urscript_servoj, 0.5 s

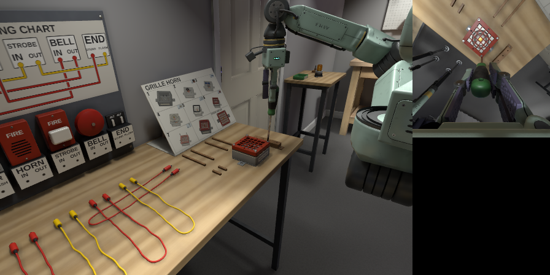R joints 77 112 -60 105 -59 111 -13, 602 -127 235, 0 0 -100, 79 -61 0, 31. Torso joints 614. Base. Camera 131 483 449, 73 -52 -44, -60 -80 -6
servoj([1.3486, 1.9541, -1.0392, 1.8287, -1.0302, 1.9372, -0.2258])
rq_move(189)
set_torso([0.614])
set_base([0.000, 0.000, 0.0000])

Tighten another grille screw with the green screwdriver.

servoj([1.3518, 1.9413, -1.0281, 1.8298, -1.0349, 1.9504, -1.3946])
rq_move(209)
